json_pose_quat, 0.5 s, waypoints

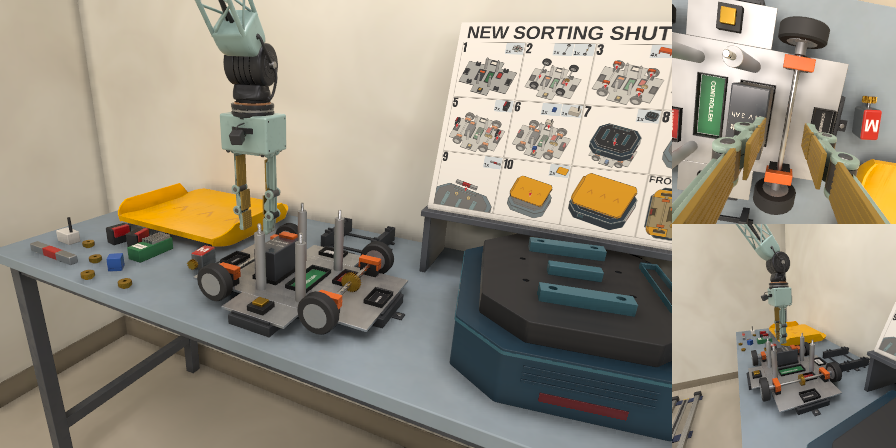R 860 116 148, 0 0 -100, -3 100 0, 50. Base. Camera 52 -495 510, 84 42 -34, 46 -89 3
{"arm": {"position": [0.860, 0.116, 0.148], "rotation": [0.001, -0.015, 1.000, -0.001], "gripper": 0.050}, "base": [0.000, 0.000, 0.000]}

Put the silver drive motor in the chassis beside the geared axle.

{"arm": {"position": [0.844, 0.273, 0.093], "rotation": [0.001, -0.062, 0.998, 0.001]}}
